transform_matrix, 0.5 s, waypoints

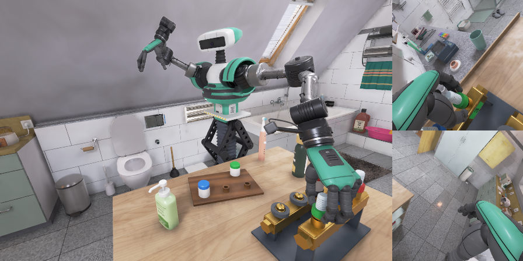R 429 31 1396, 0 0 -100, 100 0 0, 96, tips 15 -12 123, 21 106 124, 4 106 125, -13 107 122, -28 104 102. L 304 806 1076, 1 -1 -100, -38 -93 0, 35, tips 15 -22 124, 24 -72 126, 6 -72 125, -10 -40 66, -22 -40 59. Base. Camera 678 972 1393, -41 -85 -34, -89 46 -7
right matrix: -0.001 1.000 -0.002 0.429 1.000 0.001 -0.002 0.031 -0.002 -0.002 -1.000 1.396; gripper: 0.096; thumb: 0.015 -0.012 0.123; index: 0.021 0.106 0.124; middle: 0.004 0.106 0.125; ring: -0.013 0.107 0.122; little: -0.028 0.104 0.102
left matrix: 0.927 -0.376 0.007 0.304 -0.376 -0.927 -0.006 0.806 0.009 0.003 -1.000 1.076; gripper: 0.035; thumb: 0.015 -0.022 0.124; index: 0.024 -0.072 0.126; middle: 0.006 -0.072 0.125; ring: -0.010 -0.040 0.066; little: -0.022 -0.040 0.059
base: 0.000 0.000 0.000

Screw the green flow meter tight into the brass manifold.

right matrix: -0.001 1.000 -0.002 0.429 1.000 0.001 -0.001 0.032 -0.001 -0.002 -1.000 1.396
left matrix: 0.877 0.480 0.012 0.305 0.480 -0.877 -0.002 0.808 0.009 0.007 -1.000 1.076
